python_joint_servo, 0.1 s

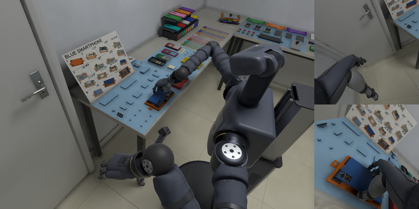R joints 99 58 -102 133 53 -82 90, 466 -209 32, 0 -1 -100, 98 -18 0, 50, tips 15 3 124, 15 93 126, 6 45 63, -10 43 56, -22 41 51. L joints 84 100 -46 126 96 -87 29, 365 405 219, 0 0 -100, -100 0 0, 96, tips 15 12 123, 21 -106 124, 4 -106 125, -13 -107 122, -28 -104 102. Torso joints 539. Base. Camera 203 635 800, 23 -68 -69, -93 -37 7
right.servo_j([1.729, 1.015, -1.786, 2.326, 0.925, -1.431, 1.567])
right.gripper.move(0.050)
right.move_thumb(0.015, 0.003, 0.124)
right.move_index(0.015, 0.093, 0.126)
right.move_middle(0.006, 0.045, 0.063)
right.move_ring(-0.010, 0.043, 0.056)
right.move_little(-0.022, 0.041, 0.051)
left.servo_j([1.474, 1.743, -0.805, 2.205, 1.683, -1.527, 0.507])
left.gripper.move(0.096)
left.move_thumb(0.015, 0.012, 0.123)
left.move_index(0.021, -0.106, 0.124)
left.move_middle(0.004, -0.106, 0.125)
left.move_ring(-0.013, -0.107, 0.122)
left.move_little(-0.028, -0.104, 0.102)
torso.move(0.539)
base.move(0.000, 0.000, 0.000)

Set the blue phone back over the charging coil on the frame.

right.servo_j([1.729, 1.017, -1.786, 2.326, 0.926, -1.426, 1.558])
right.gripper.move(0.036)
right.move_thumb(0.016, 0.006, 0.124)
right.move_index(0.015, 0.089, 0.126)
right.move_middle(0.006, 0.045, 0.062)
right.move_ring(-0.011, 0.043, 0.056)
right.move_little(-0.021, 0.041, 0.051)
